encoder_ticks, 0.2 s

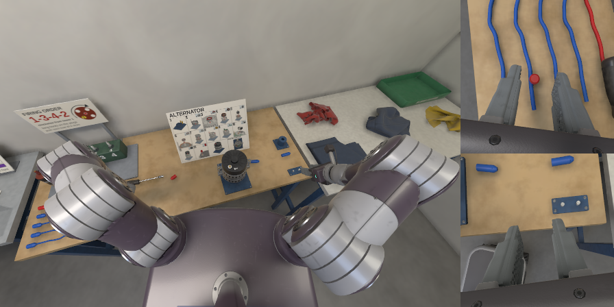R joints 49 -18 79 94 73 33 45, 341 -336 225, 53 19 -83, 35 -94 0, 33. L joints 51 19 76 82 -139 35 -4, 220 522 100, 0 60 -80, 100 -1 -1, 36. Torso joints 842. Base. Head 0 58. Camera 10 0 884, 53 0 -85, 0 -100 0
2611,1844,2947,3122,2873,2428,2557,33,2631,2263,2914,2982,470,2444,2001,36,842,0,0,2048,2047,2707

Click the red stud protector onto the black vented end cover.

2610,1844,2948,3122,2874,2427,2557,33,2642,2349,2926,2900,456,2462,2019,36,842,0,0,2048,2047,2707
